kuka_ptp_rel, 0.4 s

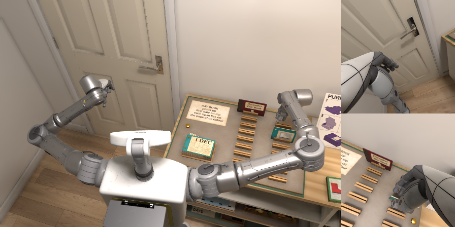R joints 70 94 -77 92 105 -59 29, 589 -564 211, -29 29 -91, 92 -19 -35, 17, tips 16 34 134, 25 67 135, 7 68 136, -11 67 132. L joints 39 68 -19 130 60 -94 55, 585 335 291, 0 0 -100, -100 0 0, 104, tips 9 10 133, 25 -112 135, 7 -113 135, -11 -113 131. Torso joints 716. Base. Camera -467 -243 1523, 61 14 -78, 15 -99 -6

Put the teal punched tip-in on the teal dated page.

R: PTP_REL {A1 -10.53, A2 4.25, A3 2.32, A4 -4.93, A5 10.40, A6 18.38, A7 -19.73}
